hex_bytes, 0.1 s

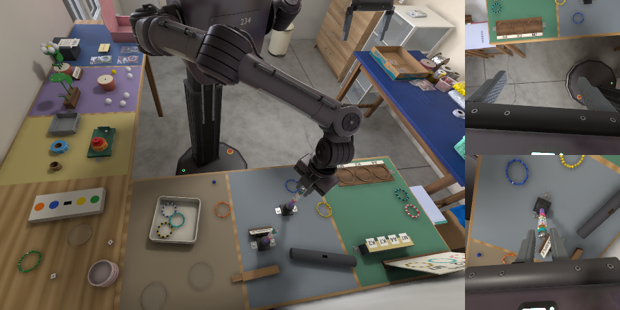R 274 602 294, 0 100 -1, 60 0 -80, 22. L 470 338 740, 7 90 -42, -100 8 -1, 110. Base. Camera 794, 7 82 56, 100 -8 0

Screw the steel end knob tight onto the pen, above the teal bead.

8027FF7FC7FF801569CD5800800800800800800000800800800
